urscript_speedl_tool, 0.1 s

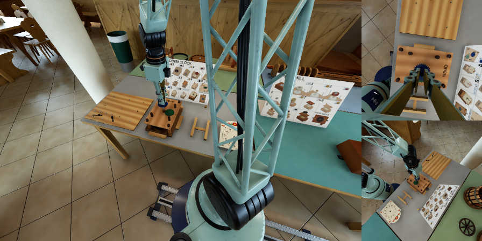R -113 493 567, 0 100 0, 29 0 96, 12. Base. Head -30 50. Camera 671, 0 77 64, 100 0 0

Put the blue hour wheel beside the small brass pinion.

speedl(in_tool([-0.001, -0.001, 0.026, 0.00, 0.00, 0.00]), a=5)
rq_move(245)
set_base([0.000, 0.000, 0.00])
set_head([0.00, 0.00])
